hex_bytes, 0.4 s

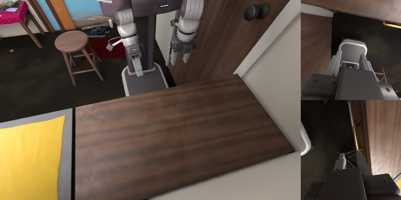R -43 486 437, 23 87 -43, 22 -48 -85, 32. L 140 466 491, 0 100 0, -97 0 -25, 50. Base. Camera 643, 1 86 51, 100 -2 0

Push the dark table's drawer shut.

done
